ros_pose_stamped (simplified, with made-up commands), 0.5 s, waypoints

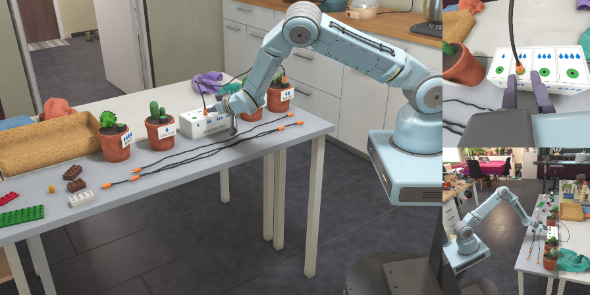R 707 -230 866, 73 -55 -41, -60 -80 1, 22. Base. Camera 537 1239 1484, 8 -88 -46, -100 -7 -4
pose: {position: {x: 0.7067, y: -0.2299, z: 0.8662}, orientation: {x: 0.797, y: -0.263, z: 0.514, w: 0.176}}
gripper: {position: 0.0223}
base: {forward: 0.0000, left: 0.0000, turn_left: 0.000}

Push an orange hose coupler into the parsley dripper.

pose: {position: {x: 0.6129, y: -0.2426, z: 0.8697}, orientation: {x: 0.929, y: -0.143, z: 0.308, w: 0.146}}
